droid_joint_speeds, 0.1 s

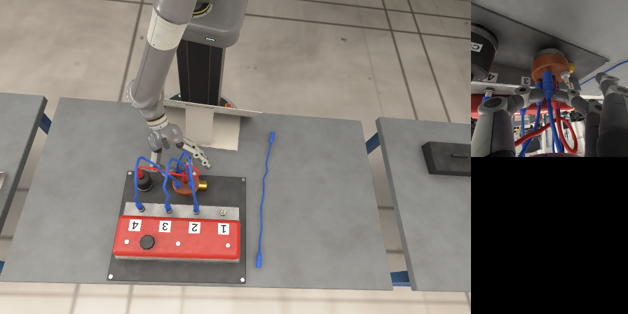R joints -20 45 -27 125 -52 -53 -30, 604 89 125, 45 43 -78, -54 83 14, 11, tips 0 -20 158, 30 94 176, 0 14 160, -30 94 176. Torso joints 898. Base. Camera 955 244 1055, -43 2 -90, -18 98 11

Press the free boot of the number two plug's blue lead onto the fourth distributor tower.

[0.00, 0.01, 0.00, -0.01, 0.01, 0.00, 0.00, 1.00, 0.000, -0.037, 0.027, 0.000, 0.000, 0.000, 0.000, 0.062, 0.054, 0.000, 0.000, 0.000, 0.004, 0.000, 0.000, 0.00]
